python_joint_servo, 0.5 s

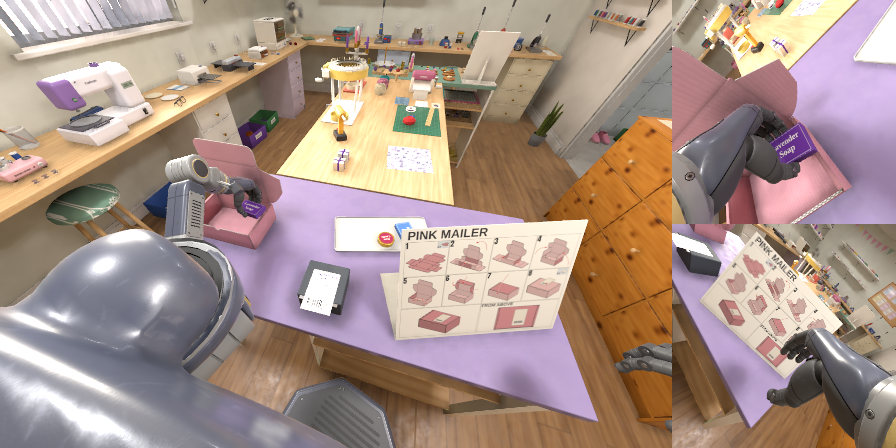R joints 102 74 -76 107 111 -74 -47, 378 -340 1012, 12 13 -98, 65 73 18, 60, tips 15 9 125, 21 84 126, 4 84 125, -13 85 121, -28 87 109. L joints 87 45 -42 85 51 -85 -27, 403 564 917, 0 0 -100, -99 -13 0, 48, tips 16 -13 124, 21 -76 126, 4 -76 125, -12 -76 122, -27 -90 109. Torso joints 571. Base. Head 32 48. Camera 99 42 1430, 56 36 -74, 53 -85 0
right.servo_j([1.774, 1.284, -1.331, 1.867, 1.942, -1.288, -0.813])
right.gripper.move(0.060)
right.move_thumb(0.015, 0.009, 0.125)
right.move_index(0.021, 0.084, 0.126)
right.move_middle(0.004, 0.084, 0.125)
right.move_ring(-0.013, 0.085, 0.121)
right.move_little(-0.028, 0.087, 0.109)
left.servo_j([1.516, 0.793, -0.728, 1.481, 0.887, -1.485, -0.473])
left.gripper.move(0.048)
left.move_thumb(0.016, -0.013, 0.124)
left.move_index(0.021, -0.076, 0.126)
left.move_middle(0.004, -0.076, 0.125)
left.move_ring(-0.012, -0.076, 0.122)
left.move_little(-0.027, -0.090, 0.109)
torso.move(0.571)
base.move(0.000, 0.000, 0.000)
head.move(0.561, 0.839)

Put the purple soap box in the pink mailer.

right.move_little(-0.028, 0.086, 0.109)
left.servo_j([1.519, 0.829, -0.701, 1.398, 0.825, -1.433, -0.409])
left.gripper.move(0.033)
left.move_thumb(0.015, -0.025, 0.123)
left.move_index(0.021, -0.069, 0.125)
left.move_middle(0.005, -0.072, 0.124)
left.move_ring(-0.012, -0.074, 0.121)
head.move(0.559, 0.839)
